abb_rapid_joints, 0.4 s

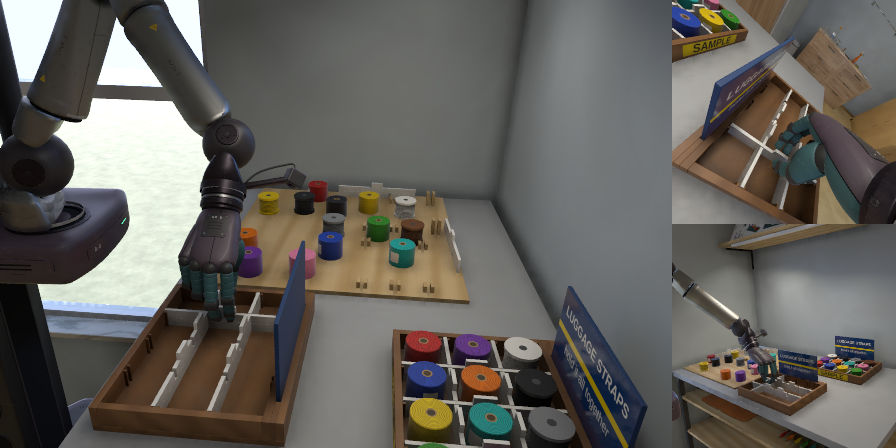R joints -15 27 -40 113 -33 38 98, 428 -239 45, -1 -3 -100, -5 -100 3, 14, tips 15 32 124, 24 62 125, 7 62 125, -10 41 64, -21 39 59. Torso joints 598. Base. Camera 576 -857 455, 1 91 -41, 100 0 2
MoveAbsJ [-14.8,27.5,-39.9,112.9,-33.4,38.2,98.1], vmax, fine, tool0;
g_MoveTo 14.4;
Set_thumb [15.1,32.2,124.5];
Set_index [24.0,61.6,125.5];
Set_middle [6.6,61.7,125.4];
Set_ring [-9.5,40.6,64.1];
Set_little [-21.2,38.8,58.8];
Set_torso [597.6];
Set_base [0.0,0.0,0.0];

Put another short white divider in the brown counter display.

MoveAbsJ [-20.2,21.8,-38.7,109.3,-33.6,47.1,95.5], vmax, fine, tool0;
g_MoveTo 14.7;
Set_thumb [14.7,31.7,124.5];
Set_index [23.9,61.3,125.4];
Set_middle [6.6,60.9,125.4];
Set_ring [-9.6,40.7,65.4];
Set_little [-20.8,38.9,58.4];
